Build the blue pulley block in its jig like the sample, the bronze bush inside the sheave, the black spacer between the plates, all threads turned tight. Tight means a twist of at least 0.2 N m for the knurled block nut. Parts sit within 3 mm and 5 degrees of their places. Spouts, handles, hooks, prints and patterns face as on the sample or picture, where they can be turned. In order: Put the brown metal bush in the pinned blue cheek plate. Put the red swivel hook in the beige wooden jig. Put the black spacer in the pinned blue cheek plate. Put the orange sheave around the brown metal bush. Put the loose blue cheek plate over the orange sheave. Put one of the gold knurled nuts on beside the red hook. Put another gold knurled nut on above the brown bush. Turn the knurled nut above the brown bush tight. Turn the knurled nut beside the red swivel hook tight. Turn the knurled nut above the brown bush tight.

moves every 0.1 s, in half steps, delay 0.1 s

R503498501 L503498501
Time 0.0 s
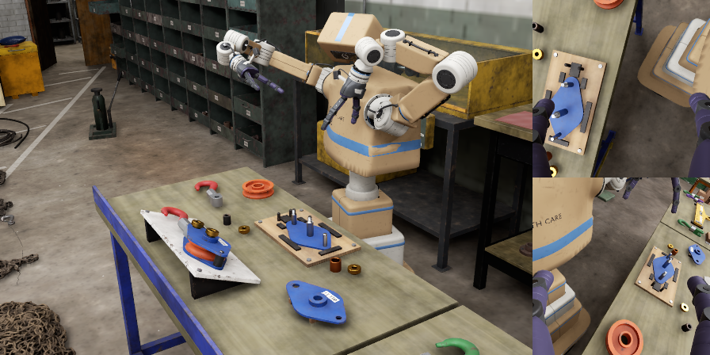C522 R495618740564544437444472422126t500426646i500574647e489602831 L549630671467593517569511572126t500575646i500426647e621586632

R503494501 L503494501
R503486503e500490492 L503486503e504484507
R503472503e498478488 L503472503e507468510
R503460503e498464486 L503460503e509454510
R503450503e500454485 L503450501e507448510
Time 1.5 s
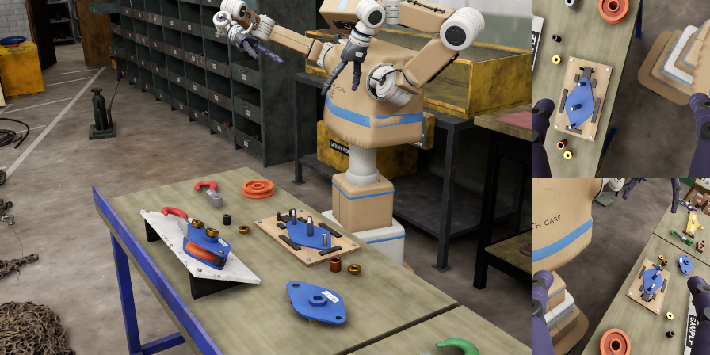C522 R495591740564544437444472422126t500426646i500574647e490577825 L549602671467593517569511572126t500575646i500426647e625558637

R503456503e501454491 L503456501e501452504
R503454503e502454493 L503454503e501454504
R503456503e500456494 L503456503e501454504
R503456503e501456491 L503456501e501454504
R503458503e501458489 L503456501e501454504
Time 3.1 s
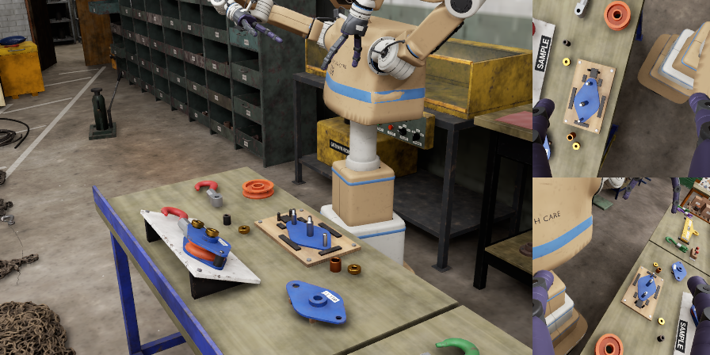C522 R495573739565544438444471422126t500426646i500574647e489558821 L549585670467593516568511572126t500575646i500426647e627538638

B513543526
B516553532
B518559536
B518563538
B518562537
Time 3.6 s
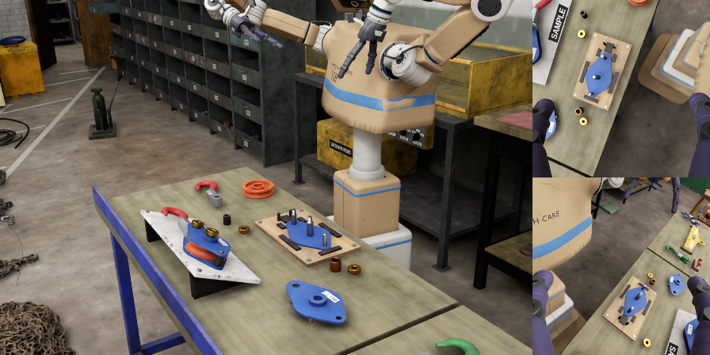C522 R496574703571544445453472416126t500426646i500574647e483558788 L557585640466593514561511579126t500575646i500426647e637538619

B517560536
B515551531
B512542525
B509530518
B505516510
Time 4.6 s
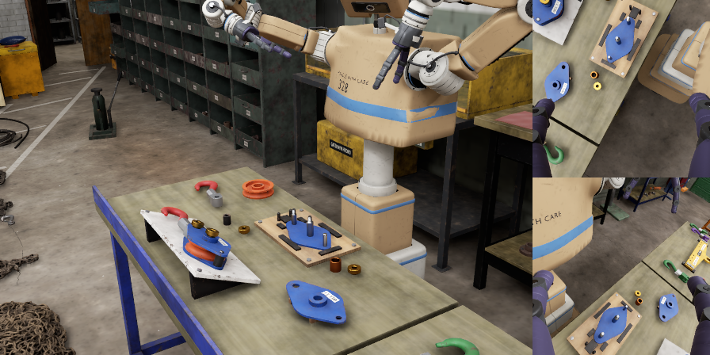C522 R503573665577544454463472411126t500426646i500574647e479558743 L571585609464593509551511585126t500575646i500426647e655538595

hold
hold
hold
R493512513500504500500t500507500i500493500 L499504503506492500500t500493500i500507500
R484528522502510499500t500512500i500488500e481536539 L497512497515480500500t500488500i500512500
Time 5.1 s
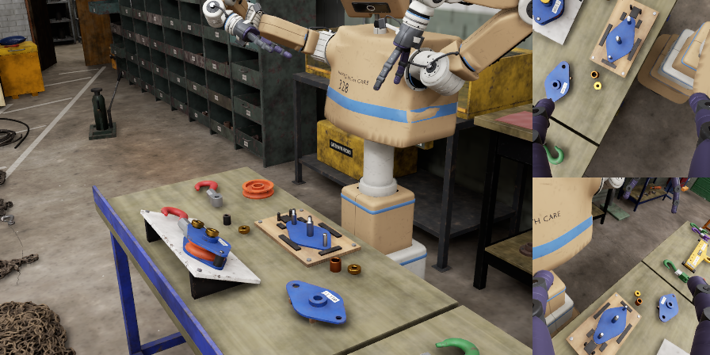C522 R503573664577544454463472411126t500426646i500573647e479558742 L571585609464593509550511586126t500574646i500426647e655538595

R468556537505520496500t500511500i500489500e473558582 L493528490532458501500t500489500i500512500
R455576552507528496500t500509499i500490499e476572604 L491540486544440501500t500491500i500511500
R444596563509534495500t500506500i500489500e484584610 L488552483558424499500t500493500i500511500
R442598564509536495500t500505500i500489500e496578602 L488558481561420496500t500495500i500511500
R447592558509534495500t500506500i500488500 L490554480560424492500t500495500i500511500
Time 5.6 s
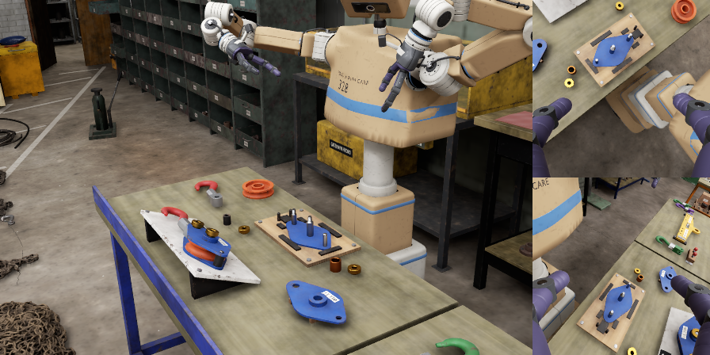C522 R492592675567545440443478421096t500442646i500555647e475573762 L568595605457587524505476597096t500558646i500445647e655549583

R455580552508530498500t500507500i500489500 L490548482554432492500t500494500i500511500
R457576549508526498500t500508500i500489500 L491546484551436490500t500493500i500511500e495592464
R459568544506524498500t500508500i500488500 L491542486548442487500t500492500i500511500e522540504
R463564543506524498500t500508500i500488500 L496538487548446487500t500492500i500512500e537506530
R462568545506524498500t500508500i500488500 L496542487550444487500t500492500i500505500e535498533
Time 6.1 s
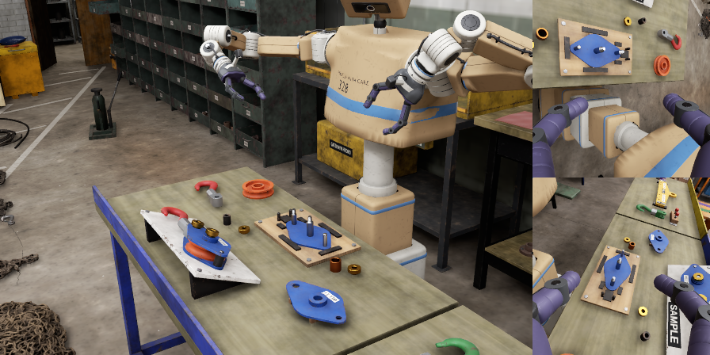C522 R481611685553546429426484434072t500452646i500540647e478587781 L565606601448578536457440568073t500549646i500460647e655572573

R453578550507528496500t500508500i500490500 L491548484559436482500t500492500i500505500
R444594557509534495500t500510500i500495500 L487558479574424475500t500492500i500503500
R440602563511538495500t500512500i500496500 L487562477581420471500t500498499i500506499
R440604565511538495500t500508500i500499500 L487562477582420468500t500487497i500522494
R440602563510538497500t500507498i500486496 L487562479582424468500t500495500i500501500
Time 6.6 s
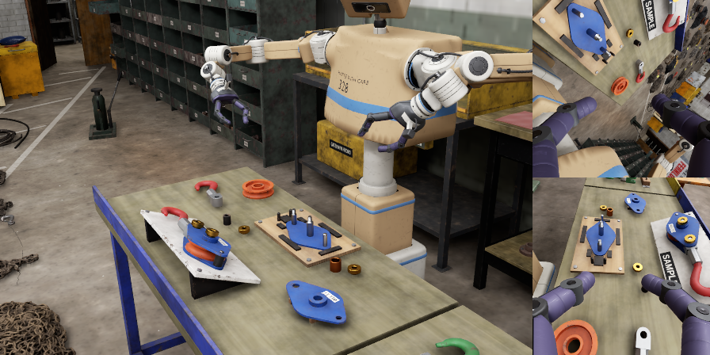C522 R466636700532550420409492459042t500468646i500527647e486594794 L561621596437564544424438481051t500538646i500470646e662572578

R440602563510538497500t500504500i500499500 L487562479584426466500t500496501i500495501
R440604563510538497500t500508498i500490497 L487562479587428465500t500501501
R439606561509538495500t500501501i500506502 L487562479589428462500
R442604556510536497500i500505501 L487560479587430463500
R448606548510534497500 L487558479588432460500
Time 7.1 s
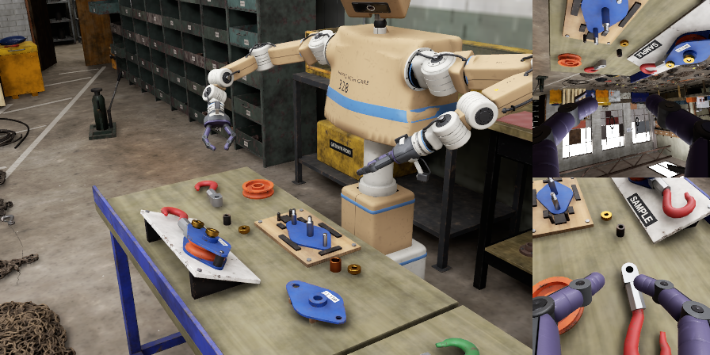C522 R450663716508556418401499490030t500475645i500521646e492601800 L557637590427552544451505413046t500532646i500469646e660575575

R465604521506524498500 L485558479590432459500
R481598493502514499500 L486558481588434460500
R494576481 L486558481588434460500
R501550483 L487558479590434459500
R503522491 L487554479592434459500
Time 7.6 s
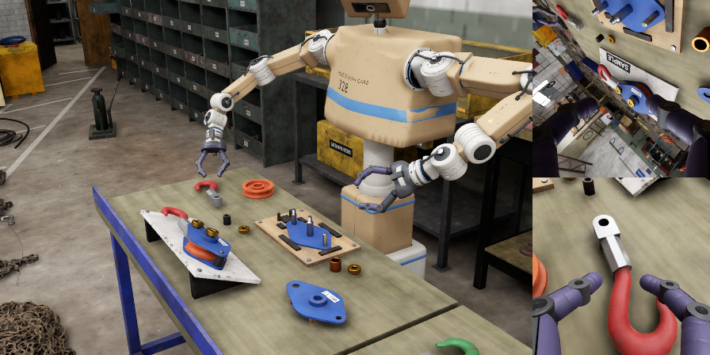C522 R442687719497559419400500504035t500474646i500526647e491612794 L552653584421548538517576438046t500532646i500469646e653582569

R503506497 L486548481590434459500
L484544482592432459500
L484538482588432460500
L485540484586434461500
L484546488580436462500
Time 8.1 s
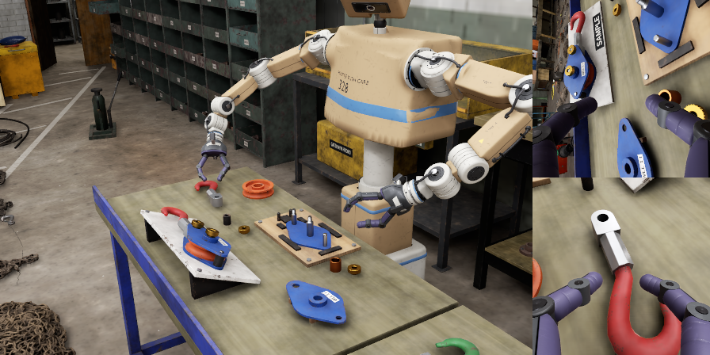C522 R443690718496559419400500505035t500474646i500526647e491614792 L548665579419551529558576529046t500532646i500469646e646588565

L484556495575440464500
L484566501572442467500
L484570503568444469500
L485568505558450471500
L489552505545462478500e460528492
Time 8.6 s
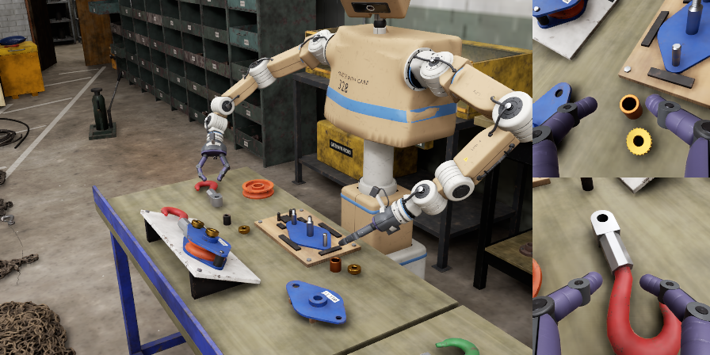C522 R443689718496559419400500505035t500474646i500526647e491614792 L543681578422559524542521588046t500532646i500469646e637597562

L495534504529474485500
L498514501514488491500
hold
L501498502500500500500
hold
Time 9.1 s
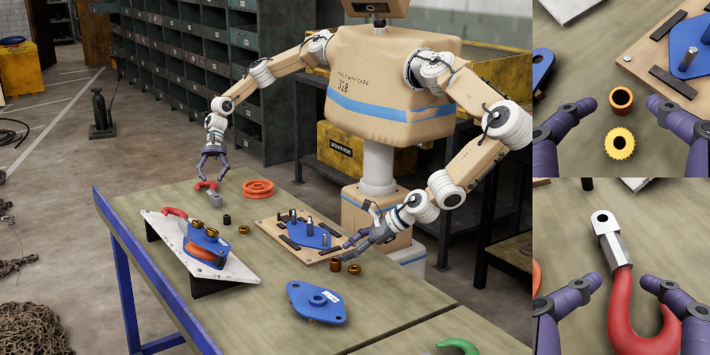C522 R443689718496559419400500504035t500474646i500526647e491614792 L542688578425562523529500596046t500532646i500469646e631601561

hold
L503496501
hold
R503496501
R503494501
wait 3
L496508501
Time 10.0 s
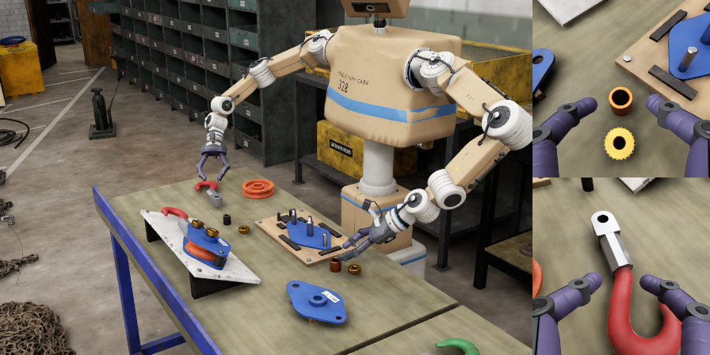C522 R443689718496559419400500505035t500474646i500526647e491614792 L542688579425562523529500596046t500532646i500469646e631601561

L492520502
L485530507501498502500
L483534507
L483532507
L487524504
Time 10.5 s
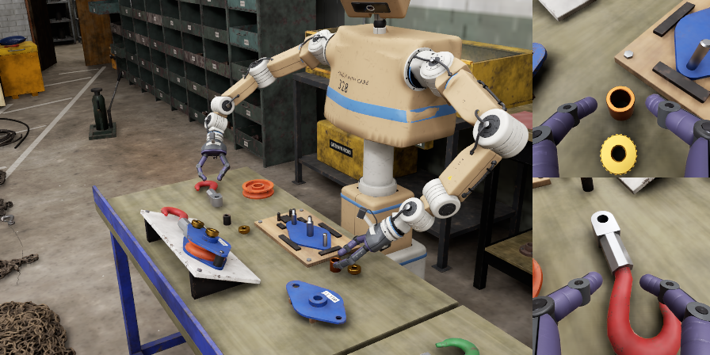C522 R443689718496559419400500505035t500474646i500526647e491614792 L538695579424561523528500596046t500532646i500469646e627606561

L492510502
L499502503
hold
hold
hold
hold
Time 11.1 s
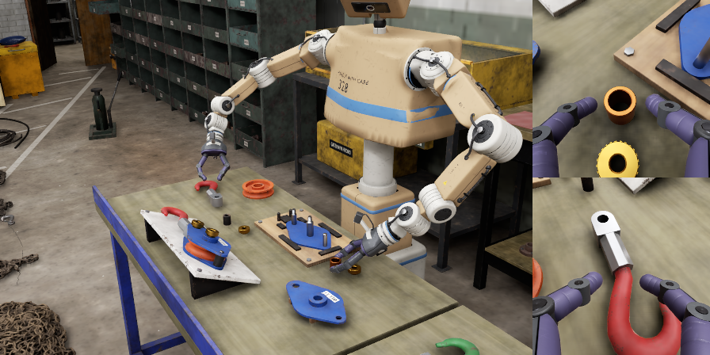C522 R443689718496559419400500505035t500474646i500526647e491614792 L537697580424561522528500596046t500532646i500469646e624609562

L502496499
hold
L503496501
L503496501
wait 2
Lt500495500i500505500
hold
L503500501t500495500i500505500
Lt500495500i500505500
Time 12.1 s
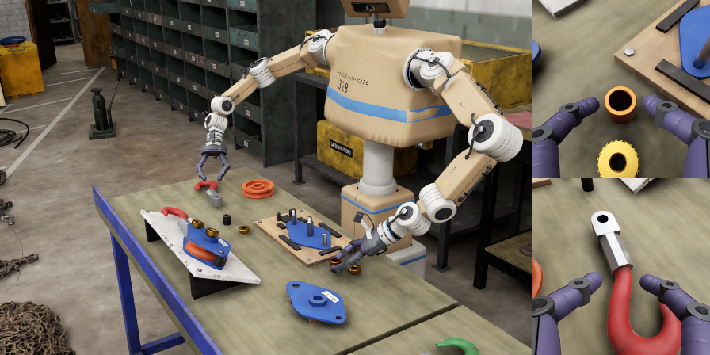C522 R443689718496559419400500504035t500474646i500526647e491614792 L537697580424561522528500596040t500528646i500472646e625609562

Lt500495500i500505500
Lt500495500i500505500
Lt500495500i500505500
Lt500495500i500501500
Lt500495498i500509497
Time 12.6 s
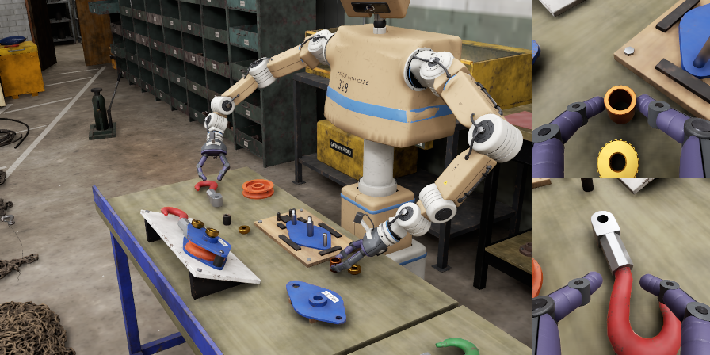C522 R443689718496559419400500504035t500474646i500526647e491614792 L537697580424561522528500596028t500522646i500477647e625609562

Lt500489496i500519493
Lt500484493i500527489
hold
L501488502t500483493
L501474502
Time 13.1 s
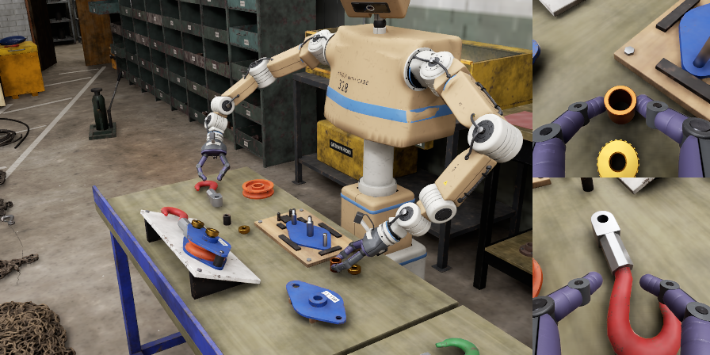C522 R443689718496559419400500504035t500474646i500526647e491614792 L537697580424561522528500596024t500520646i500480646e625609562

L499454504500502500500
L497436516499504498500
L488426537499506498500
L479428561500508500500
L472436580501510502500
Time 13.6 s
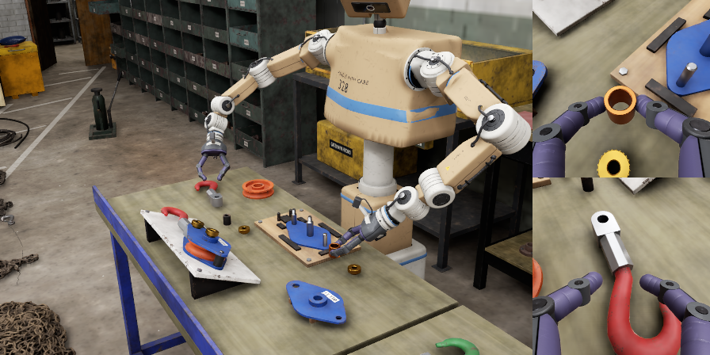C522 R443689718496559419400500504035t500474646i500526647e491614792 L536686583425562524530500595024t500520645i500479646e629602561

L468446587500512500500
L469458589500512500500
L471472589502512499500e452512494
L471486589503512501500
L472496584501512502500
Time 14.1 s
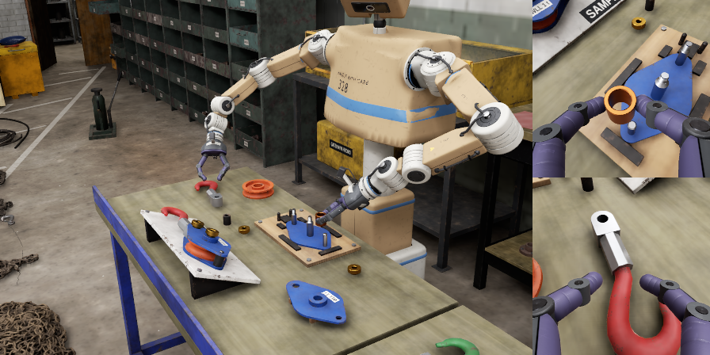C522 R443689718496559419400500505035t500474646i500526647e491614792 L529674605428562530539500592024t500520645i500479646e623603560

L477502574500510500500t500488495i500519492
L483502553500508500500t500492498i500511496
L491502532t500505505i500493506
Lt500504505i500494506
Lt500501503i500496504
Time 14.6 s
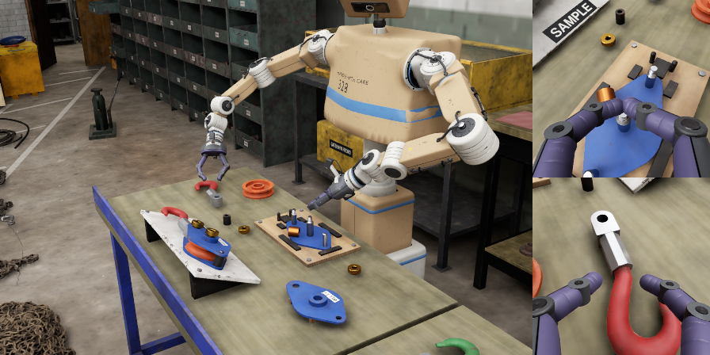C522 R443689718496559419400500504035t500474646i500526647e491614792 L523675621430562536546500589000t500509643i500495642e611609560

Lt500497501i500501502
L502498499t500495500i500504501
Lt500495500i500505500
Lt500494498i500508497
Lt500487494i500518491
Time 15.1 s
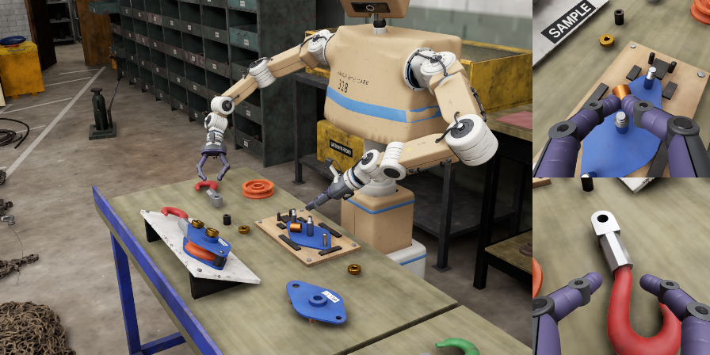C522 R443689718496559419400500505035t500474646i500526647e491614792 L523675621430562536546500589000t500507646i500493647e611609561

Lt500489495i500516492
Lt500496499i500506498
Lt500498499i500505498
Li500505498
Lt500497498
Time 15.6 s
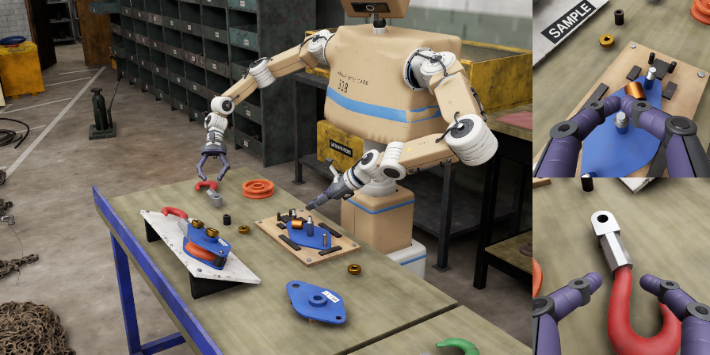C522 R443689718496559419400500504035t500474646i500526647e491614792 L523675621430562536546500589000t500506646i500494647e611609561

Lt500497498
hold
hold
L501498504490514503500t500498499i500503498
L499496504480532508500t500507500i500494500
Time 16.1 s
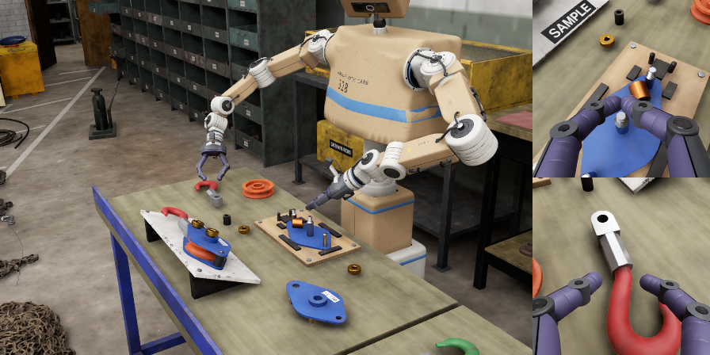C522 R443689718496559419400500504035t500474646i500526647e491614792 L523675621430562536546500589000t500507646i500494647e611609561

L498494507462558514500t500520500i500480500
L497494511450578520500t500524500i500474500
L494494514442590522500t500519500
L492492515438596521500t500509500e423460501
L492492515436598522500i500496500e410452507
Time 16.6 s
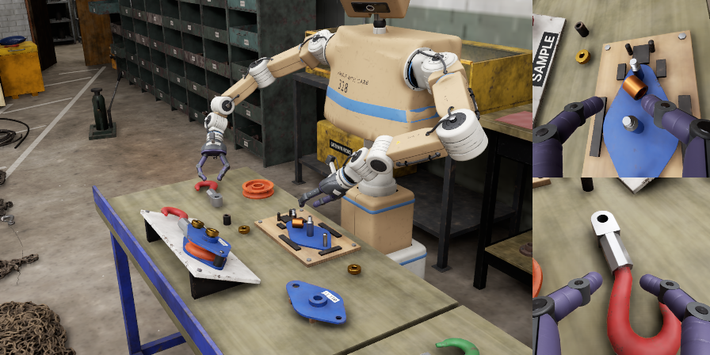C522 R443689718496559419400500505035t500474646i500526647e491614792 L522674624444568548581534548042t500530646i500472647e603605560

L495492516438596521500e406448514
L495492518438596521500
L495492518436596522500t500499500i500501500
L495492518436596524500
L496492520436598524500
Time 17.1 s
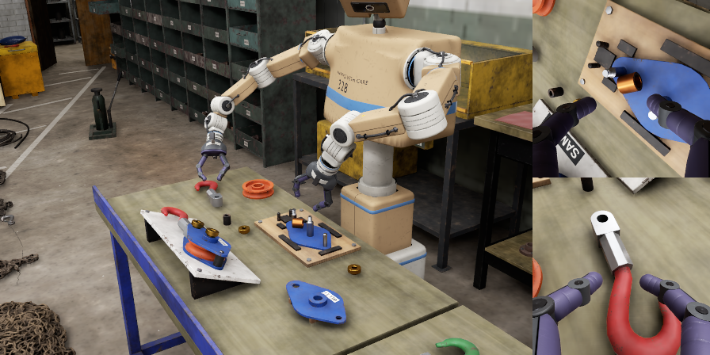C522 R443689718496559419400500505035t500474646i500526647e491614792 L521673628469585542571551451048t500533646i500468647e581593564

L498494520436598522500e408446562
L498496520436596522500e411448572
L497512518443586520500e425472569
L497532516453574517500e438500563
L497554509472544511500e459526542
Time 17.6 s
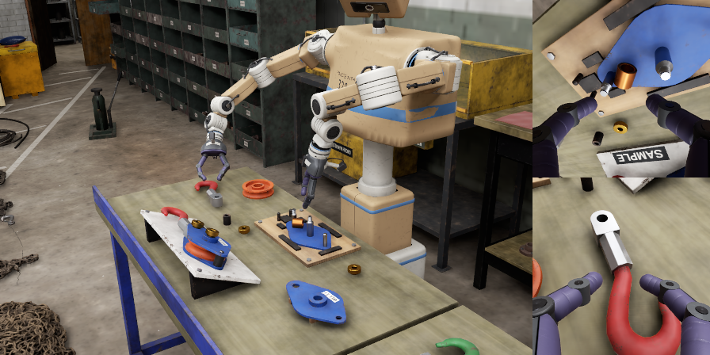C522 R442689718496559419400500505035t500474646i500526647e491614792 L519674632474596514494513401047t500532646i500469647e560581580

L497566503489516505500
L494564502
L492554502
L492542502
L494532502
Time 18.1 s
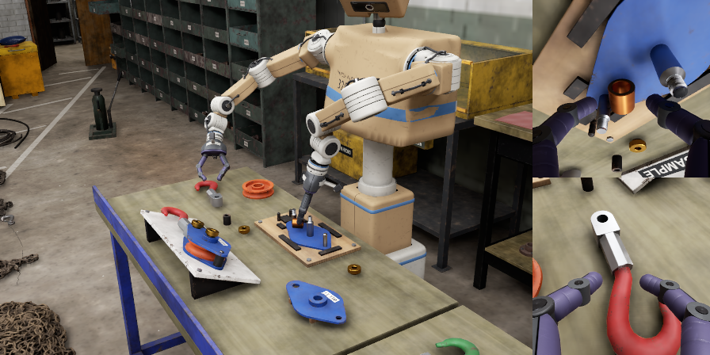C522 R443689718496559419400500504035t500474646i500526647e491614792 L517689633472596507474500403047t500532646i500469647e554591586

L498520501
hold
hold
hold
hold
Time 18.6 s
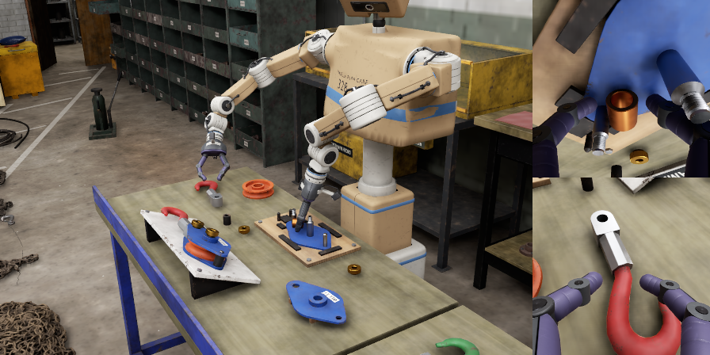C522 R443689718496559419400500505035t500474646i500526647e491614792 L516694634472596508475500403047t500532646i500469647e554595587

Lt500495500i500505500
L502496499
Lt500495500i500505500
Lt500495500i500505500
Lt500495500i500505500
Lt500495500i500505500
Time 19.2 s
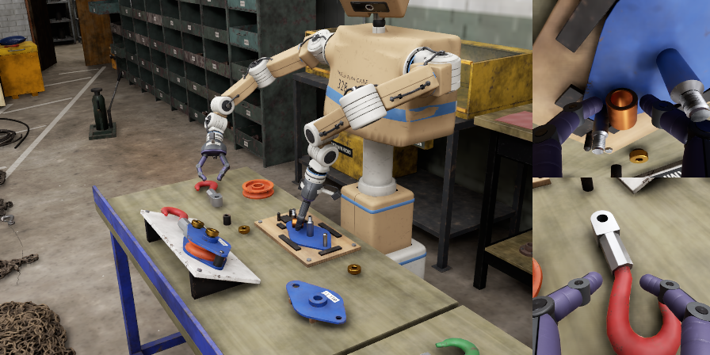C522 R443689718496559419400500504035t500474646i500526647e491614792 L516694634472596508475500403035t500526646i500474647e554595587

Lt500495500i500505500
Lt500499500i500505500
Lt500497499i500504499
Lt500490496i500514495
Lt500483494i500522491
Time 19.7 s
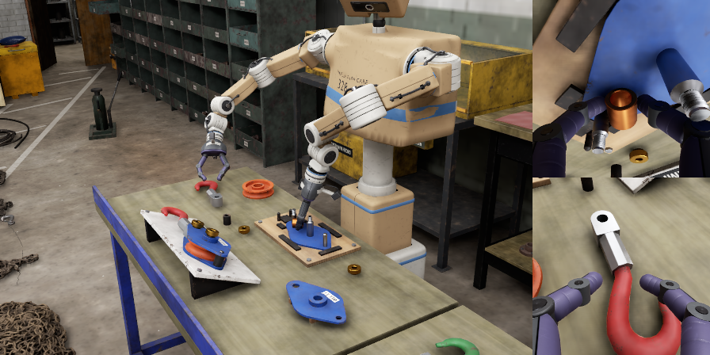C522 R443689718496559419400500504035t500474646i500526647e491614792 L516694634472596508475500403026t500522646i500479647e554595587

Lt500482493i500525489
L504494499t500482493i500525489
L503480501
L502464499
L502446499
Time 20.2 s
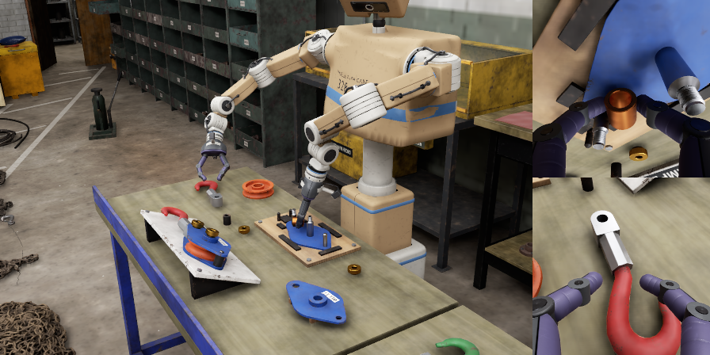C522 R443689718496559419400500504035t500474646i500526647e491614792 L516692634472596507475500403024t500520646i500480646e554594587

L504434501502498499500e500450494
L504428499509486495500e507448489
L503432497520466492500e520460477
L504448492540438486500e542492453
L505472490557414480500e558520438
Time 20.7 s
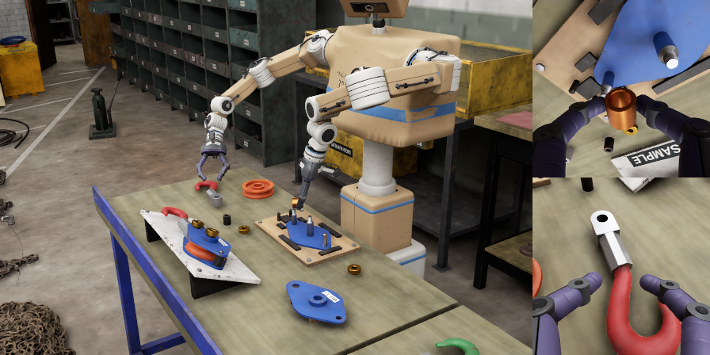C522 R443689718496559419400500504035t500474646i500526647e491614793 L516676634474596512490510401024t500520646i500480646e556583584

L507482487566402475500e572538434
L508486487566400475500e579544438
L509486489566398475500e583548445
L510486491564400478500e584550455
L508486491566398477500e587550463
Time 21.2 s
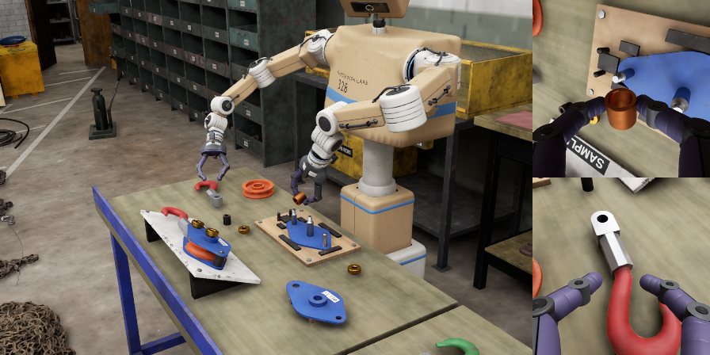C522 R443689718496559419400500504035t500474646i500526647e491614792 L517672632470586541569549448024t500520646i500480646e573591568

L512488490568398477500e591550470
L512490490567402479500e590548478
L514492490567398481500e590550487
L515494489564400484500e582548495
L515498489565400486500e575552504
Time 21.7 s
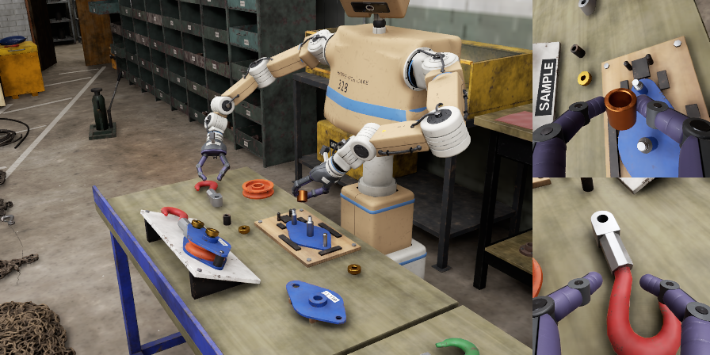C522 R443689718496559419400500504035t500474646i500526647e491614792 L518669629443567547580534549024t500520646i500480646e596603561

L515504489558406499500e569564514
L515508489547414510500
L517514488533426519500
L517516486518438526500
L516520485508446531500
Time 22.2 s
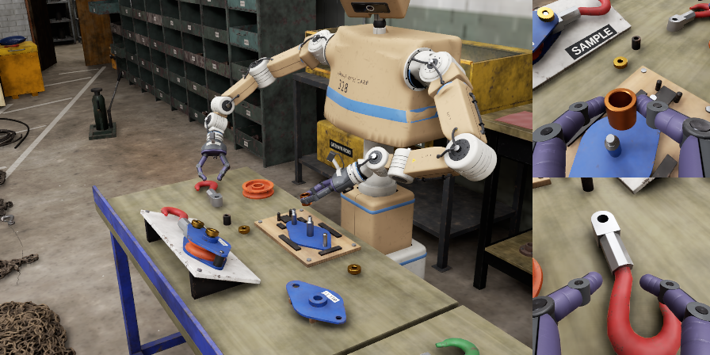C522 R443689718496559419400500504035t500474646i500526647e491614792 L520670626417550522527503596024t500520646i500480646e613621566

L516520485501450531500
L512516492499460525500
L509510495499472517500
L504502499499486511500
L501498502497494505500
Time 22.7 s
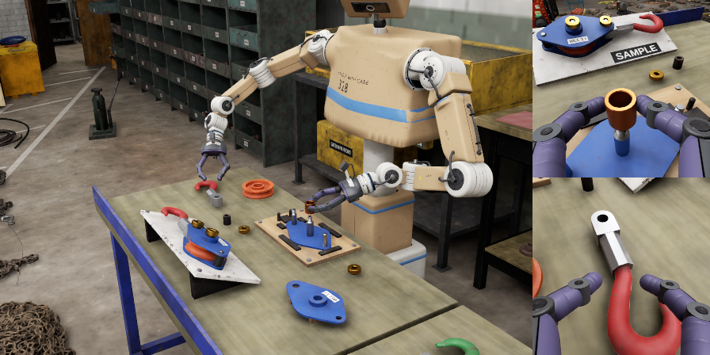C522 R443689718496559419400500505035t500474646i500526647e491614792 L523675622406531489488499599024t500520646i500480646e620644586

L501496502
hold
R504498499 L502498499
R502508493 L502510499
R502520487500498500500 L504522499
